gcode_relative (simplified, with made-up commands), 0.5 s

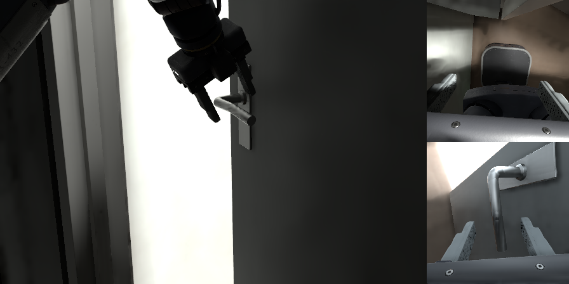R 675 -100 1042, 54 8 -84, 81 -32 49, 60. L 362 105 1199, 0 0 -100, 0 -100 0, 110. Camera -63 -786 1316, 68 66 -32, 69 -72 -3

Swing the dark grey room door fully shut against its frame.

T1 G91 G1 X1.0 Y0.6 Z0.2 A-0.1 B-0.7 C1.1 S60.4
